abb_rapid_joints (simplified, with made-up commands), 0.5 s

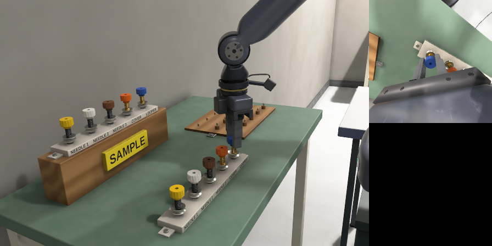R joints -26 39 95 0 47 159, 446 187 63, 0 0 -100, -73 69 0, 26. Torso joints 529. Base. Camera 123 930 410, 50 -80 -35, -86 -51 -5
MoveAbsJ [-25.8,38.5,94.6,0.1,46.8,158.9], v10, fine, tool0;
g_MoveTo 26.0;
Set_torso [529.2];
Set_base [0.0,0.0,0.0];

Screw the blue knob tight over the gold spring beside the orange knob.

MoveAbsJ [-25.9,38.4,94.6,-0.4,46.6,160.4], v10, fine, tool0;
g_MoveTo 40.9;
